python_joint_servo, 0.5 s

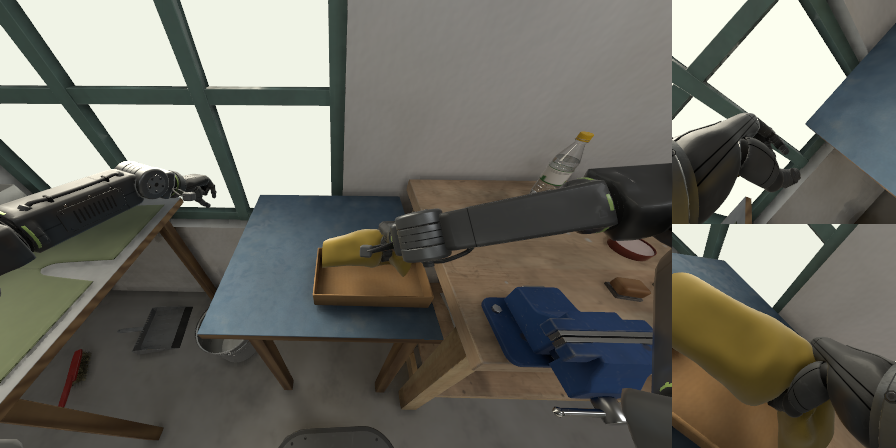R joints 113 44 -120 133 -130 71 -80, 467 -125 138, 7 0 -100, 100 -1 7, 18, tips 16 23 103, 16 51 104, 4 56 105, -11 68 102, -23 51 92. L joints 93 55 -102 72 87 -31 8, 686 351 136, 23 -2 -97, -95 22 -23, 12, tips 13 -22 104, 13 -57 105, 5 -37 62, -9 -34 55, -18 -34 49. Torso joints 667. Base. Camera 137 -3 542, 73 -3 -69, -4 -100 0
right.servo_j([1.980, 0.768, -2.089, 2.314, -2.269, 1.239, -1.399])
right.gripper.move(0.018)
right.move_thumb(0.016, 0.023, 0.103)
right.move_index(0.016, 0.051, 0.104)
right.move_middle(0.004, 0.056, 0.105)
right.move_ring(-0.011, 0.068, 0.102)
right.move_little(-0.023, 0.051, 0.092)
left.servo_j([1.621, 0.957, -1.783, 1.261, 1.511, -0.548, 0.142])
left.gripper.move(0.012)
left.move_thumb(0.013, -0.022, 0.104)
left.move_index(0.013, -0.057, 0.105)
left.move_middle(0.005, -0.037, 0.062)
left.move_ring(-0.009, -0.034, 0.055)
left.move_little(-0.018, -0.034, 0.049)
torso.move(0.667)
base.move(0.000, 0.000, 0.000)

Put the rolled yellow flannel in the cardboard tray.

right.servo_j([1.977, 0.771, -2.089, 2.314, -2.271, 1.235, -1.398])
right.gripper.move(0.003)
right.move_thumb(0.015, 0.040, 0.098)
right.move_index(0.017, 0.044, 0.102)
right.move_middle(0.004, 0.051, 0.103)
right.move_ring(-0.011, 0.065, 0.102)
left.move_thumb(0.012, -0.021, 0.105)
left.move_index(0.012, -0.057, 0.105)
left.move_little(-0.018, -0.034, 0.048)
